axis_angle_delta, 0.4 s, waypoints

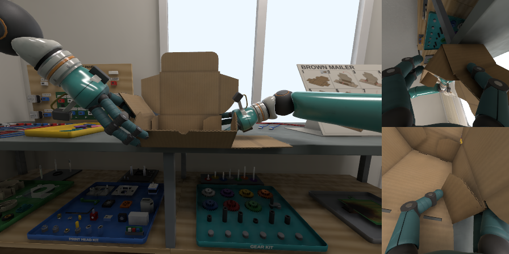R 634 -35 818, 7 92 -38, 94 8 34, 32, tips 0 -13 143, 12 46 148, -12 26 148. L 504 137 854, 46 -59 -66, 89 33 32, 86, tips 0 52 146, 12 -51 147, -12 -51 147. Base. Head 2 8. Camera 178 4 897, 99 3 -14, 3 -100 0

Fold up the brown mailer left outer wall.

right position: 0.0 0.0 -1.2; rotation: -0.98 0.05 0.19 0.9; gripper: 2.8; thumb: 0.0 -0.4 0.2; index: 0.0 -0.8 -0.1; middle: 0.0 -0.8 -0.2
left position: 0.2 -0.3 -0.1; rotation: 0.26 0.05 -0.96 0.8; gripper: 8.4; thumb: 0.0 0.0 0.0; index: 0.0 0.0 0.0; middle: 0.0 0.1 -0.1
base: 0.0 0.0 0.0
head: -0.1 0.0
